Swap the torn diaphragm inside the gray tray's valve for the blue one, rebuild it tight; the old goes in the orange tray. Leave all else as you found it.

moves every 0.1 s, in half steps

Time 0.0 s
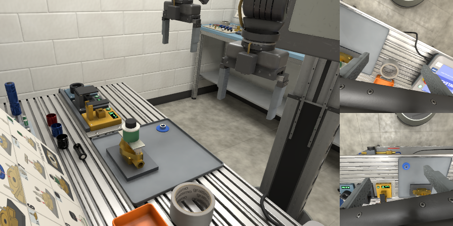C528 R509548456500600500572500430110e503447510 L543558376500600500572500430110e600481359

hold
B502500496
B507500485
B515500469
R496502502 B523499454
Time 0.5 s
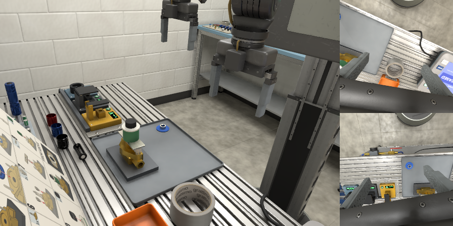C528 R506548461500600500568500427110e503447513 L536558378500600500568500427110e594481359

L493502502 B529499442
L492502503 B533498433
B536498426
R503498503 B538497423
B537497425
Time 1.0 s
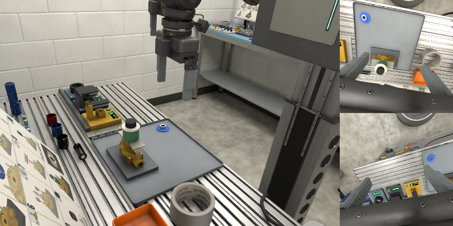C528 R494548481500600500550500413110e503447534 L504558394500600500550500413110e555481363

B536498428
B532498438
L501500499 B527498446
B520499459
B513499476
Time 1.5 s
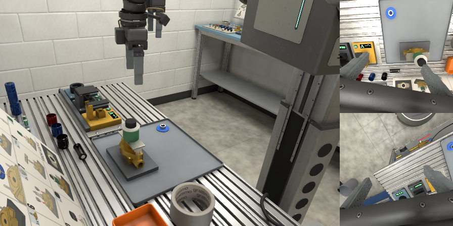C528 R486549503500600500530499404110e508447552 L477559416500600500529500404110e522481374

R505498497 L505496497
R502498494 L505498494
hold
hold
hold
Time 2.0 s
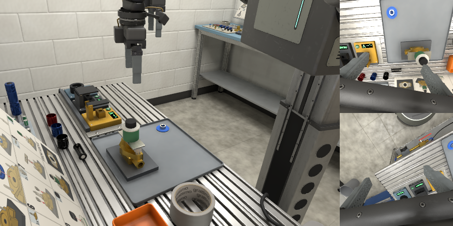C528 R487548503500600500529500404110e508447553 L477558416500600500529500404110e519481374

hold
hold
hold
L503498497500506500496
L501488493500532500500e509464502
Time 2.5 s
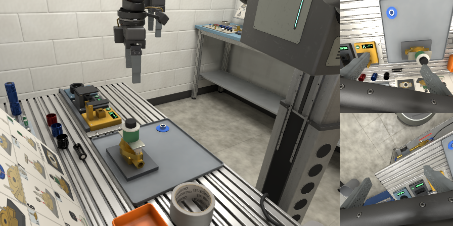C528 R487548503500600500529500404110e508447553 L477558416500600500528500404107e519481374

L499480489500564500493e520428504
L500478484500594500500e527414505
L504484480500608500495e523434501
L506488478500614500500e518454497
L501492477500614500494e515466495
